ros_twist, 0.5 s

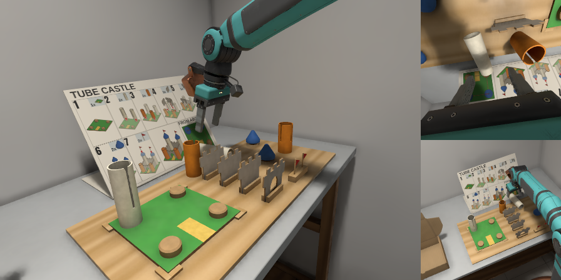R 692 -169 131, 28 -1 -96, 6 100 1, 70. Camera 292 397 313, 54 -78 -32, -83 -55 -7

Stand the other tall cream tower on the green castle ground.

twist: {linear: {x: 0.002, y: -0.030, z: -0.092}, angular: {x: 0.00, y: -0.02, z: 0.05}}
gripper: {position: 0.070}
